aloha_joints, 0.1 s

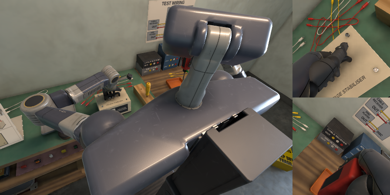R joints 84 80 -46 112 82 -100 19, 396 -374 321, 0 0 -100, 100 0 0, 36, tips 19 13 124, 22 64 127, 5 63 127, -12 55 121, -28 56 109. L joints 31 83 -91 101 67 -83 65, 451 74 125, -33 4 -94, -94 9 33, 0, tips 65 -95 80, 23 -66 96, 5 -67 101, -13 -63 97, -33 -107 100. Torso joints 527. Base. Camera -118 230 789, 57 -38 -73, -48 -87 8
[0.540, 1.457, -1.583, 1.761, 1.170, -1.450, 1.139, 0.00, 0.065, -0.095, 0.080, 0.023, -0.066, 0.096, 0.005, -0.067, 0.101, -0.013, -0.063, 0.097, -0.033, -0.107, 0.100, 1.473, 1.401, -0.811, 1.952, 1.428, -1.739, 0.332, 0.37, 0.019, 0.013, 0.124, 0.022, 0.064, 0.127, 0.005, 0.063, 0.127, -0.012, 0.055, 0.121, -0.028, 0.056, 0.109, 0.527, 0.000, 0.000, 0.000]

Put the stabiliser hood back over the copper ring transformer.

[0.531, 1.459, -1.580, 1.760, 1.166, -1.453, 1.146, 0.00, 0.065, -0.096, 0.080, 0.023, -0.065, 0.096, 0.005, -0.067, 0.101, -0.012, -0.062, 0.095, -0.033, -0.107, 0.101, 1.473, 1.404, -0.809, 1.951, 1.430, -1.741, 0.333, 0.22, 0.019, 0.049, 0.115, 0.020, 0.041, 0.118, 0.005, 0.052, 0.122, -0.012, 0.055, 0.121, -0.028, 0.056, 0.109, 0.527, 0.000, 0.000, 0.000]
